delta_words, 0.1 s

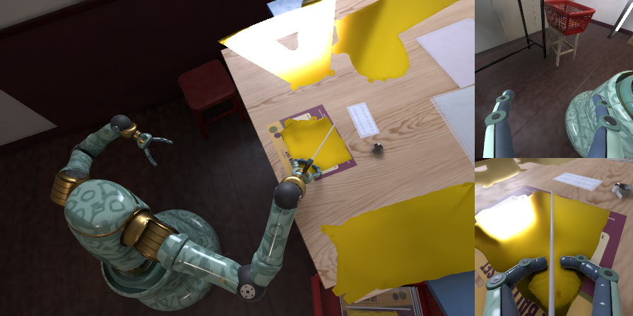R 113 758 281, 45 56 69, 83 0 -55, 12, tips 0 -12 84, 0 11 85. L -392 871 389, 72 54 -44, -53 0 -85, 83, tips 0 50 96, 0 -49 97. Camera 1521, -12 92 37, 99 13 0

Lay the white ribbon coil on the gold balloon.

R up 7 near 1 open 1t500500500i500501500
